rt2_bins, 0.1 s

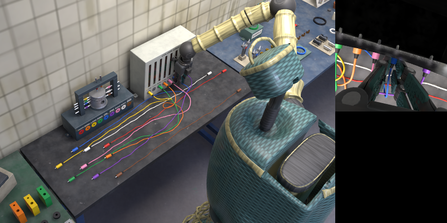R 700 -302 880, 14 0 -99, -3 -100 0, 12. Base. Camera -266 881 2312, 44 -51 -74, -70 -71 7

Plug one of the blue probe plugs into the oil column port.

0 125 128 128 128 128 128 204 128 128 128
